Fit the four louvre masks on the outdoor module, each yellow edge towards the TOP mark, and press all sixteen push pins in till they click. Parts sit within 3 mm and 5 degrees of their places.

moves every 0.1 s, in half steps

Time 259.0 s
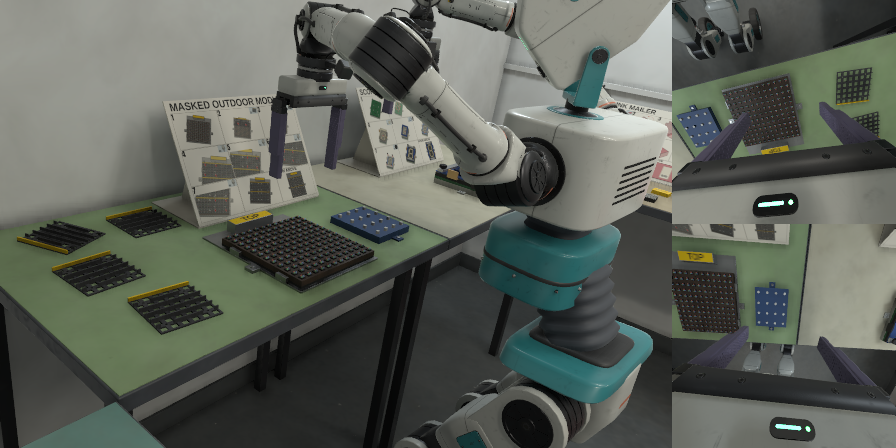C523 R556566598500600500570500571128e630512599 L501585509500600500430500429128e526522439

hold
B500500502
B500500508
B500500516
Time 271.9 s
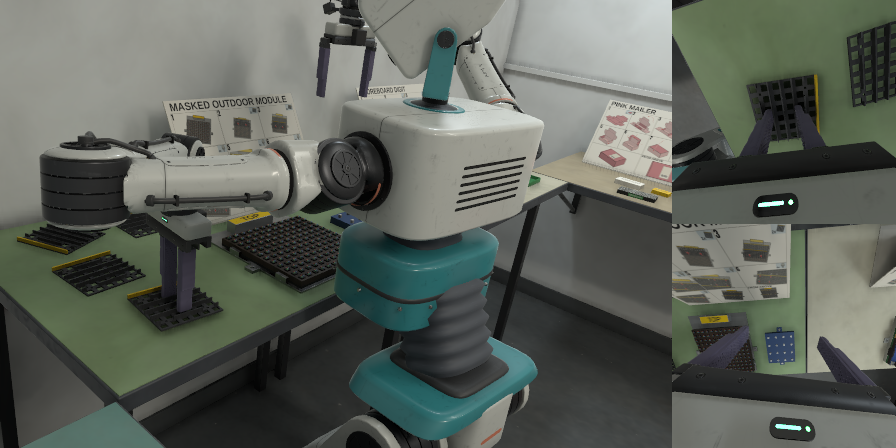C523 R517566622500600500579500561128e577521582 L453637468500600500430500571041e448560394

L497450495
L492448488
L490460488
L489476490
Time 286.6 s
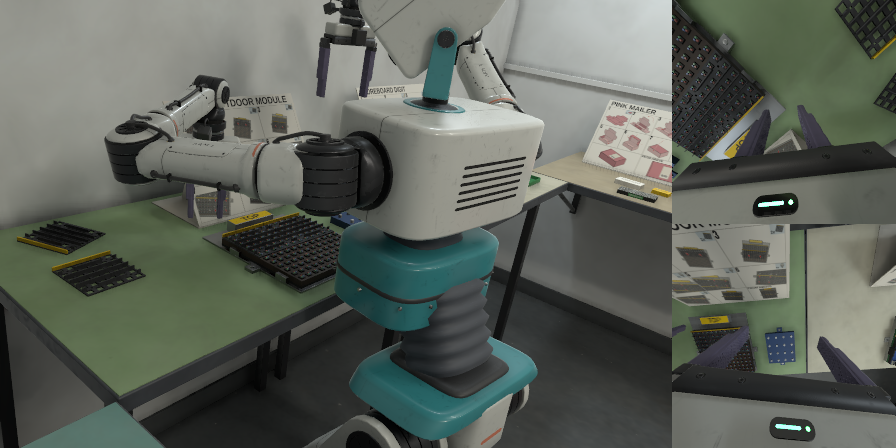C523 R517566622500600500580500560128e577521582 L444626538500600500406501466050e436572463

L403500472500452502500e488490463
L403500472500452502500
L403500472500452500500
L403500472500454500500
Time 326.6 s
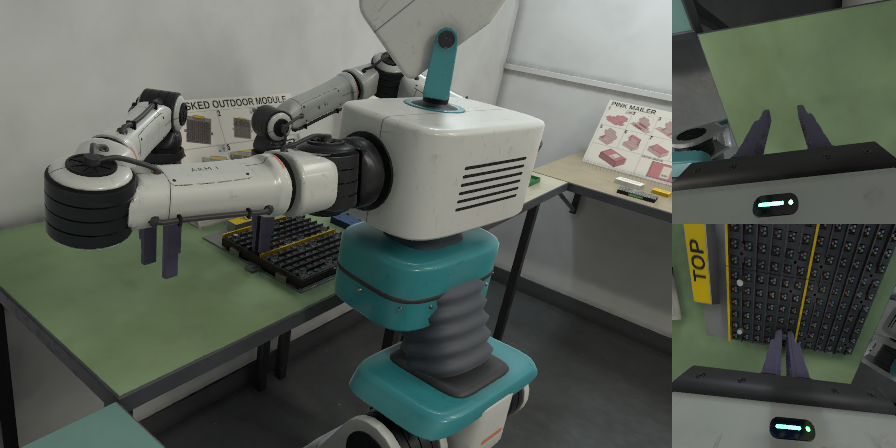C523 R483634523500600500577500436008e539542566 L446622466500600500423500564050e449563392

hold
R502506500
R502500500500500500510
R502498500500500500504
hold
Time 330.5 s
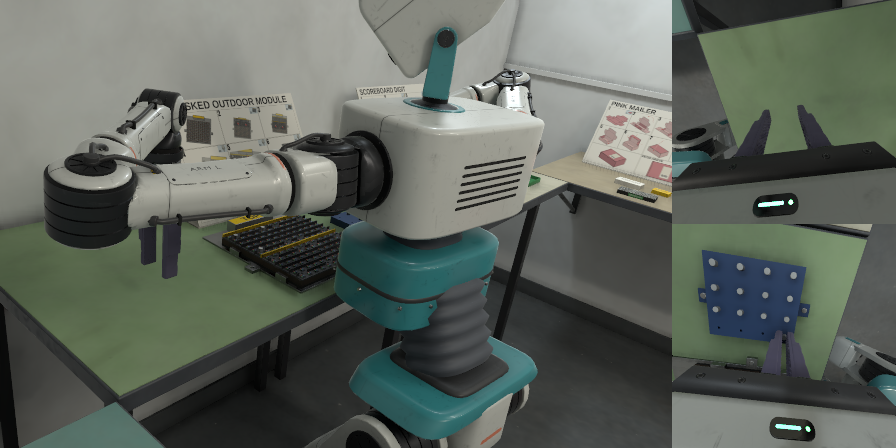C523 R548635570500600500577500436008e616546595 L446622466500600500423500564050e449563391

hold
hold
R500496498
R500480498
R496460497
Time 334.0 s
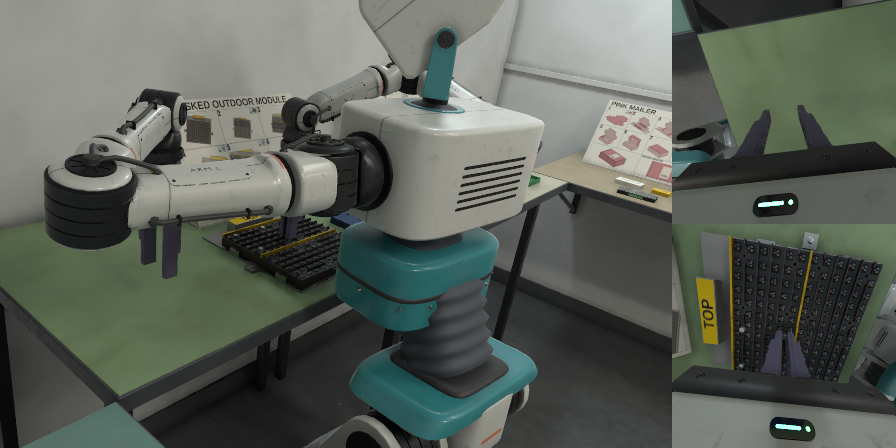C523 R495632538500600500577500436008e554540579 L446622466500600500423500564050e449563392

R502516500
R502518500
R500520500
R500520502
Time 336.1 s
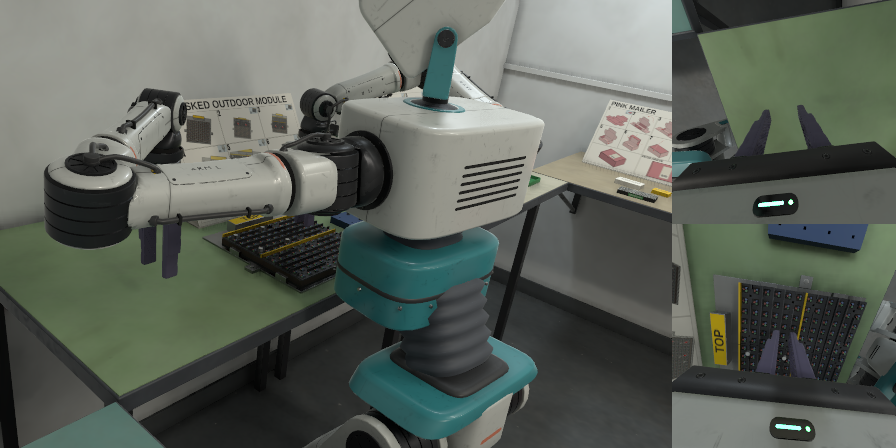C523 R505628553500600500577500436018e568538587 L446621466500600500423500564050e449563391

R552500586
R552500586
R550500586
R552500586e573506514
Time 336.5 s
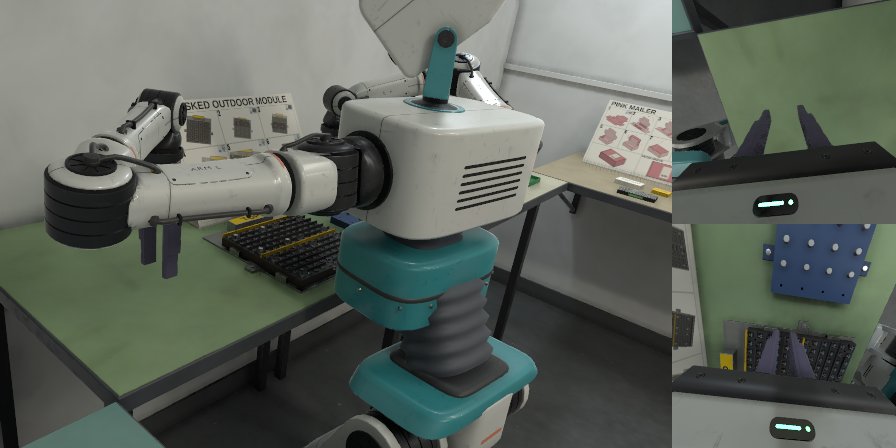C523 R516628572500600500577500436018e585540594 L446622466500600500423500564050e449563391

R552502586e569506510
R551504584e565512509
R548512577e556518507
R540522566e542518505
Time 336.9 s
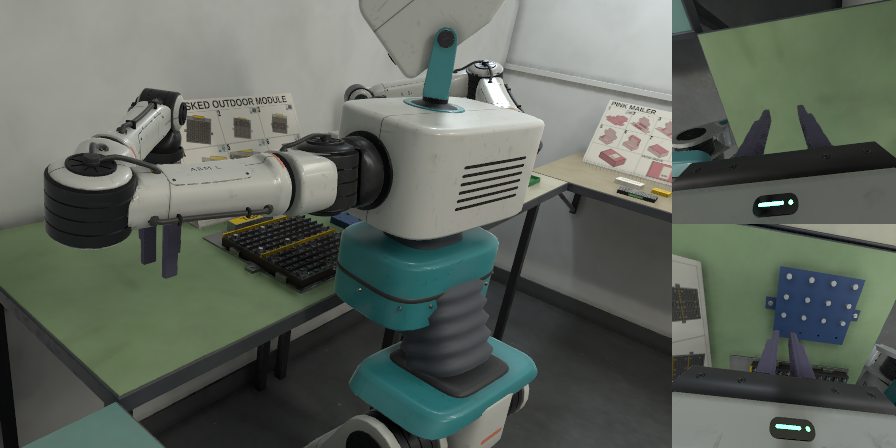C523 R527629590500600500577500436018e600543596 L446621466500600500423500564050e449563391

R524528540e520516503
R509530518e506512503
R503524505
R500512500
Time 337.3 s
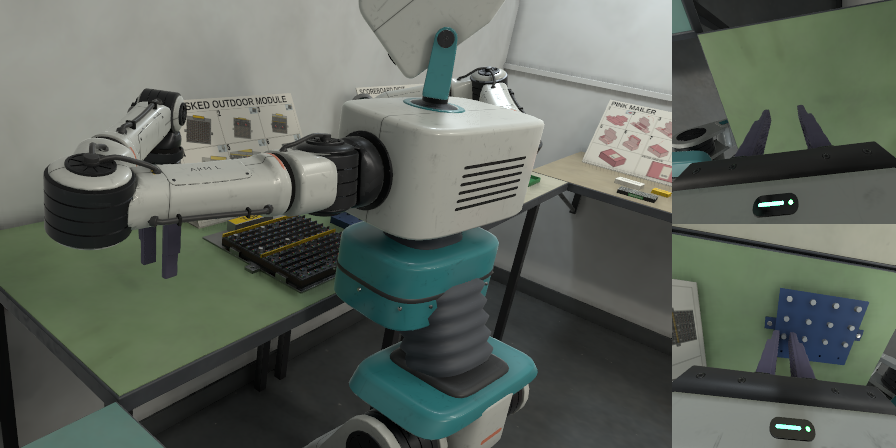C523 R531635596500600500577500436018e603546597 L446622466500600500423500564050e449563391

R500506500
R500502500
hold
hold
R498500500500500500482
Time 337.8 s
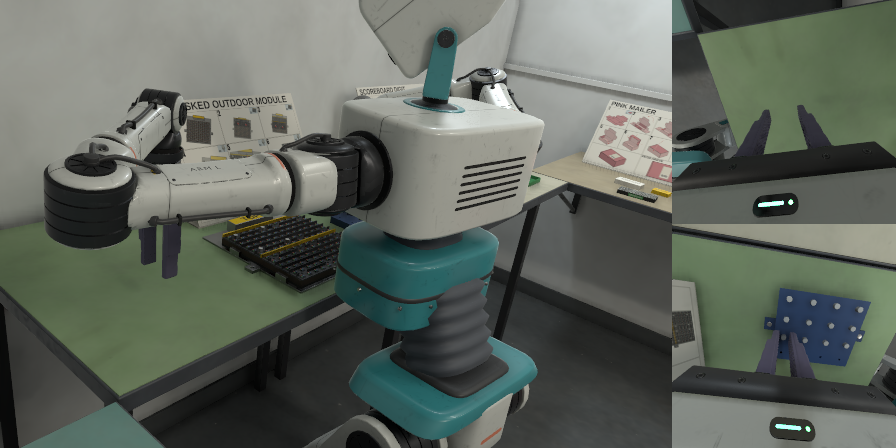C523 R531635596500600500577500436018e602546597 L446622466500600500423500564050e449563391

hold
R500500500
hold
hold
hold
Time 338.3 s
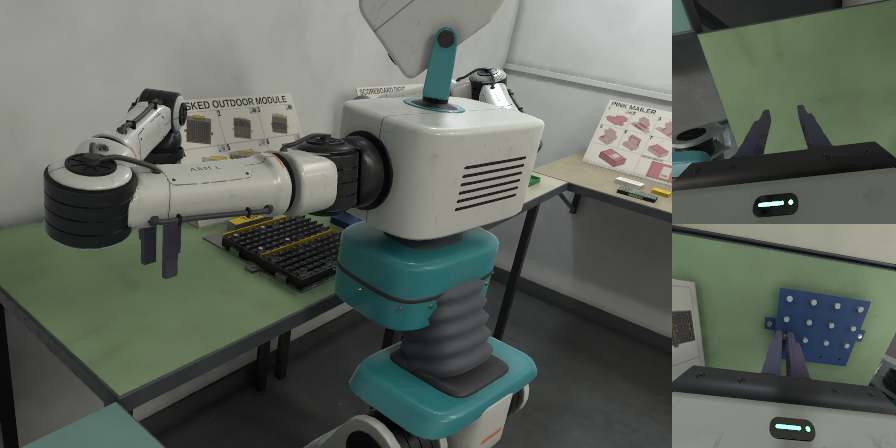C523 R531635596500600500577500436008e602546597 L446622466500600500423500564050e449563392

R500488500
R500464500
R484450485
R456452462
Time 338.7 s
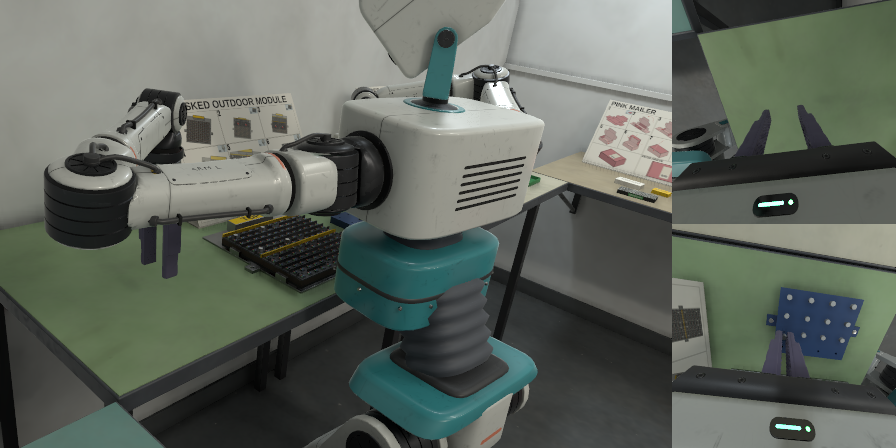C523 R529629595500600500577500436008e602544596 L446621466500600500423500564050e449563392

R434466446
R425484439e421478489
R422496432e416484484
R420498434e416492480
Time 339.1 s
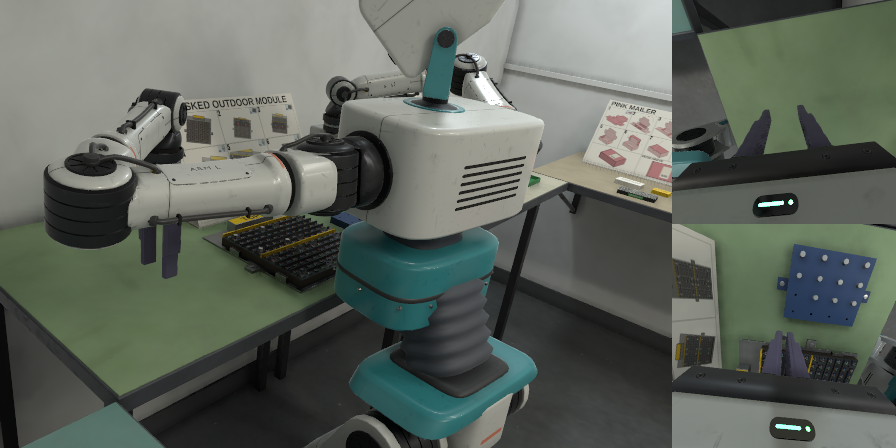C523 R514624582501600500577499436008e585539594 L446622466500600500423500564050e449563392

R420500434e417496476
R420500432e418500472
R422502434e419502466
R425506439
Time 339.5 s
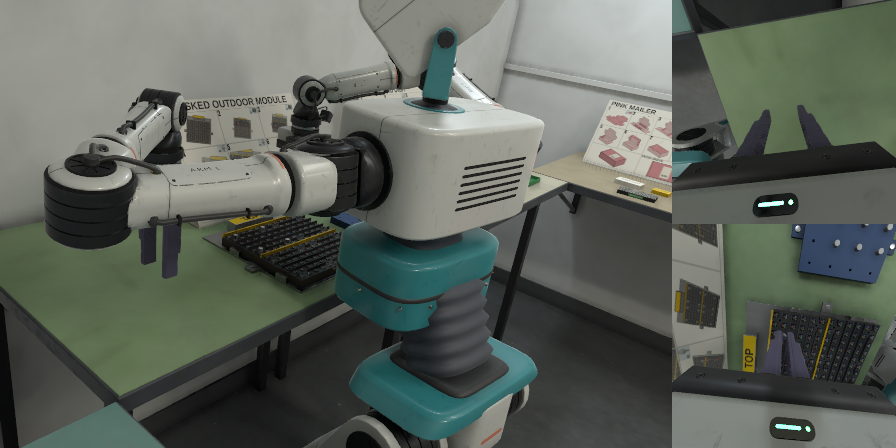C523 R496624567501600500577499436008e565539587 L446622466500600500423500564050e449563392

R441510452
R461514467
R478514484
R493514495
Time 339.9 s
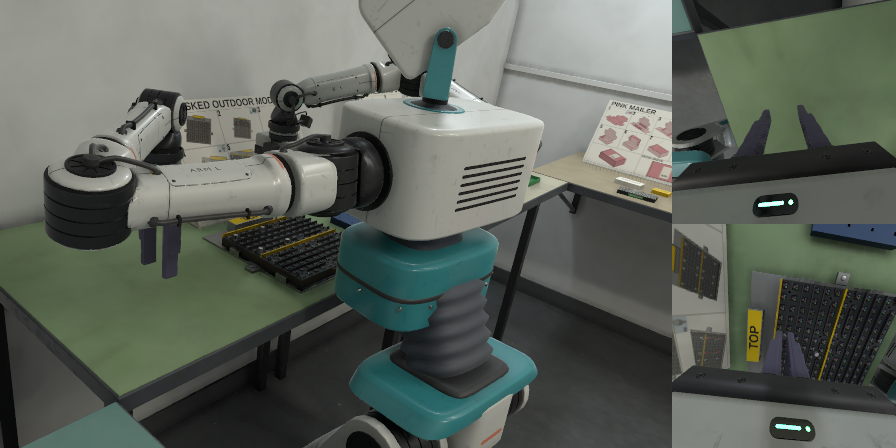C523 R486627559501600500577500436008e555542581 L446622466500600500423500564050e449563392

R500510500
hold
hold
hold
R500504500
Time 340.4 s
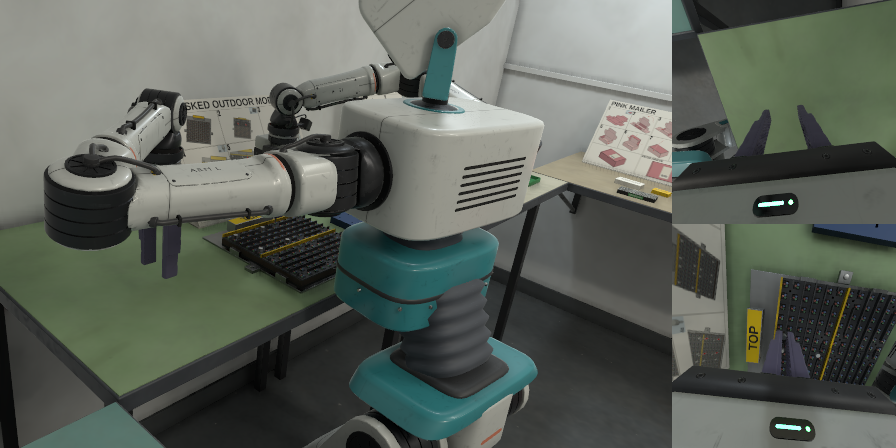C523 R486628559500600500577500436008e555542581 L446622466500600500423500564050e449563392

R500508500
R500510500
R500510500
R500510500
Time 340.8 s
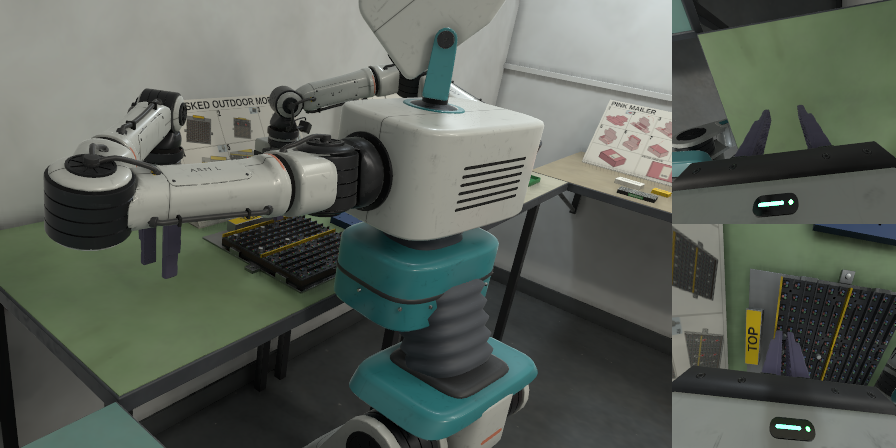C523 R486630559500600500577500436008e555543582 L446622466500600500423500564050e449563392

R500510500
hold
hold
hold
R500508500
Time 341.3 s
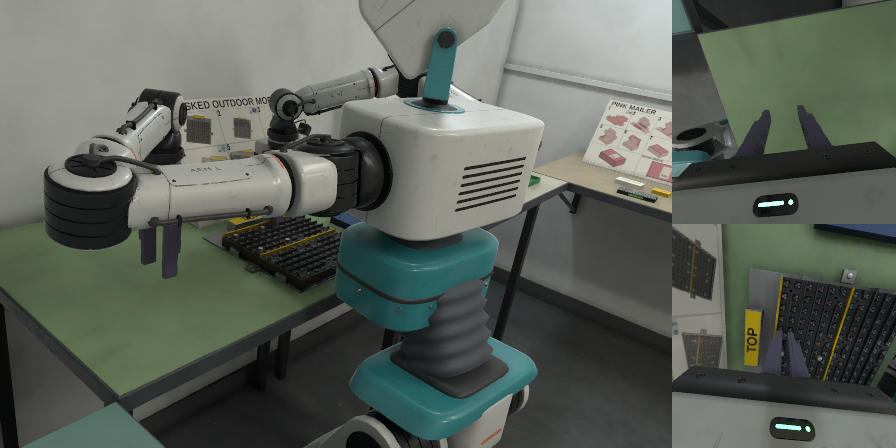C523 R486631559500600500577500436008e555544582 L446622466500600500423500564050e449563392

R502512500
R502516500
R500518500
R500520500500500500500
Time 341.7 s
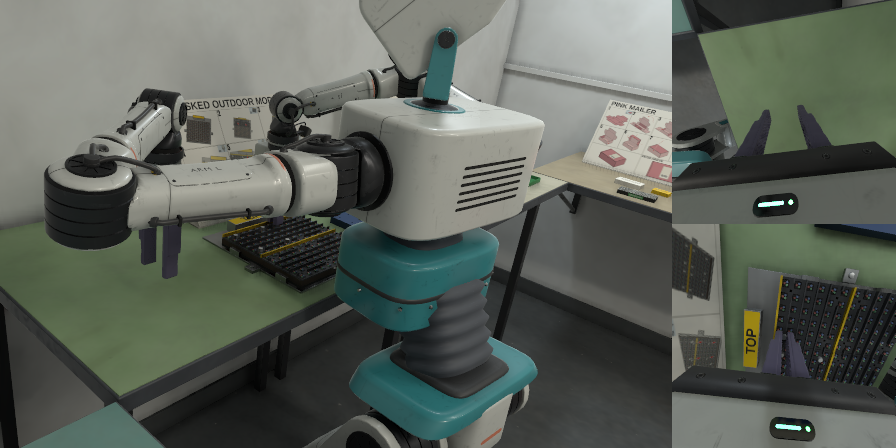C523 R486633559500600500577500436008e555545582 L446621466500600500423500564050e449563392

R500520500
hold
hold
R502506500
R502500500500500500510
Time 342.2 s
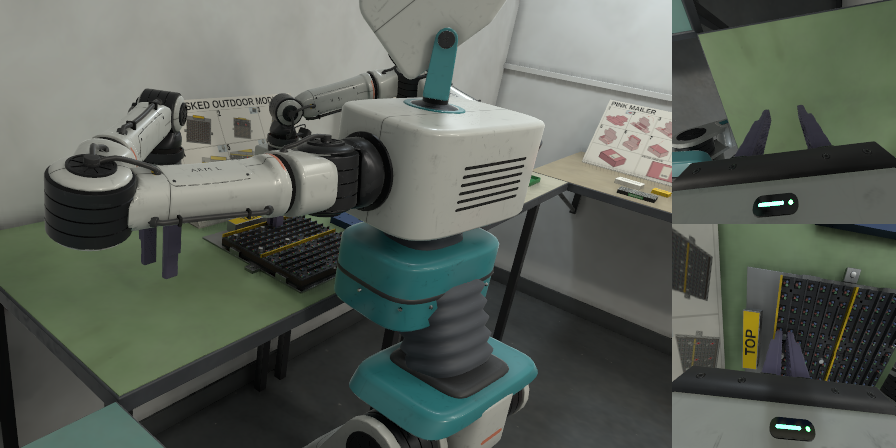C523 R486634559500600500577500436008e555545582 L446622466500600500423500564050e449563392

R502498500500500500504
hold
hold
hold
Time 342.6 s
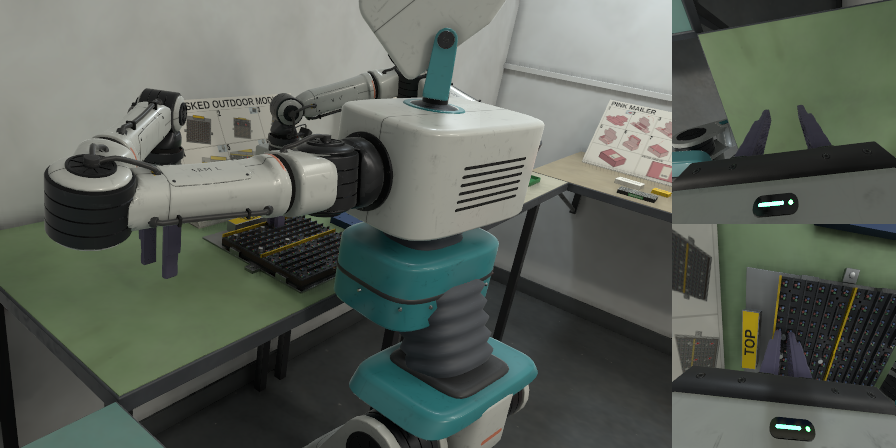C523 R487634559500600500577500436012e555545582 L446622466500600500423500564050e449563392

hold
hold
hold
R509482506
R524466514500500500506
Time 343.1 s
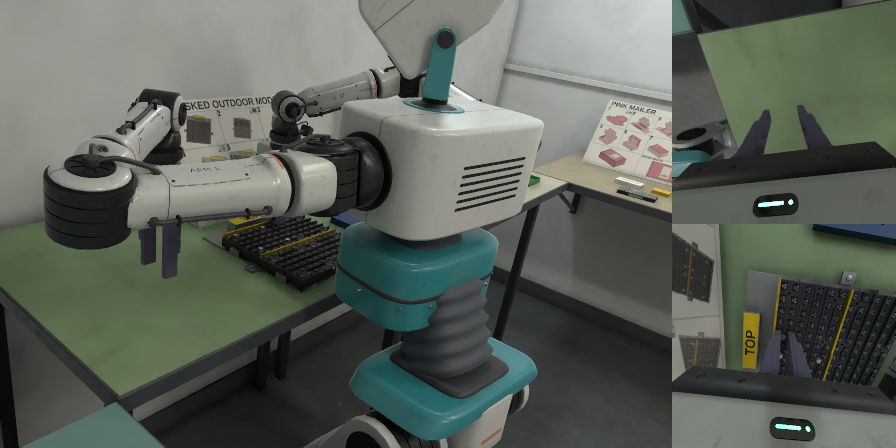C523 R488631560500600500577500436012e556544583 L446622466500600500423500564050e449563392

R552470531
R577484546e577478535
R588492553
R591498552
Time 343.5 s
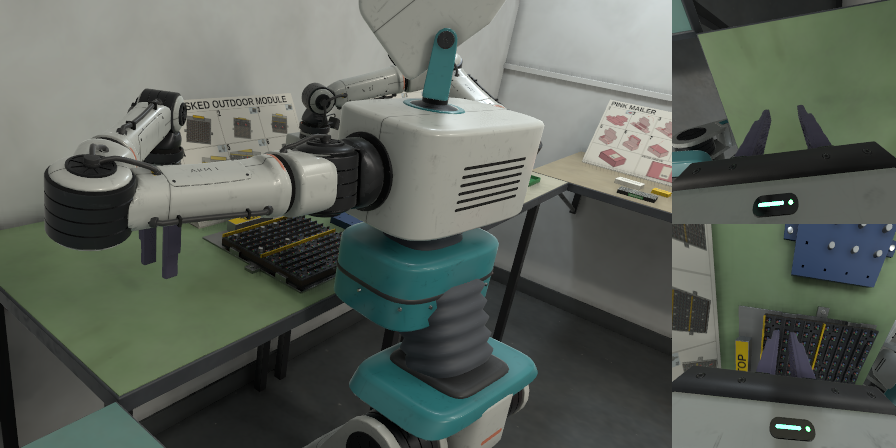C523 R505627570499600500577501436018e572540590 L446622466500600500423500564050e449563392

R590502554
R590500554
R588500553e595502514
R589504551e594504508
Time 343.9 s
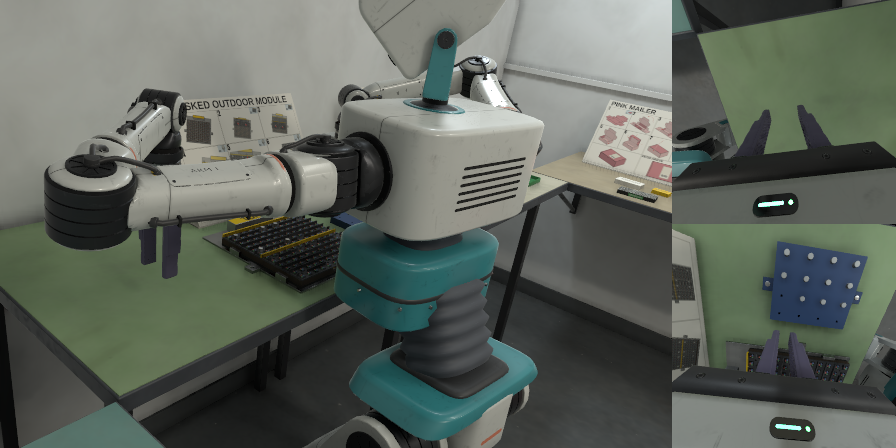C523 R525628582499600500577501436018e594540595 L446622466500600500423500564050e449563391

R583512549
R574520545
R548528528
R520532512
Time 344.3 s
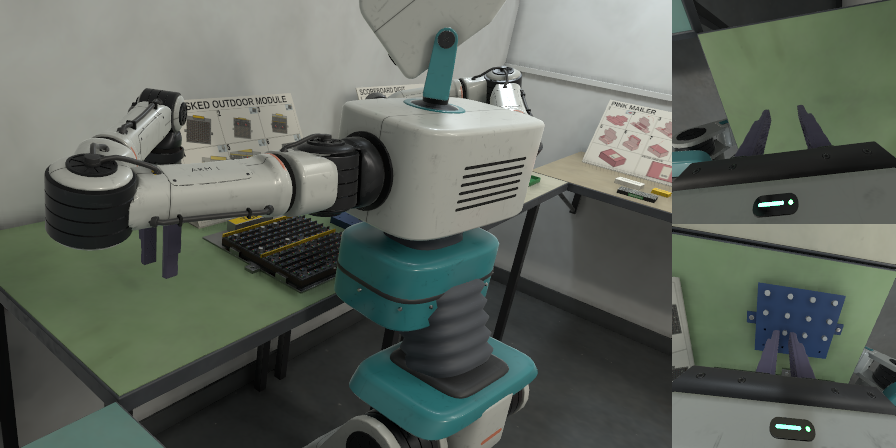C523 R538634590499600500577500436018e610545596 L446622466500600500423500564050e449563391

R506526503
R502514500
R500506500
R498502500500498500500
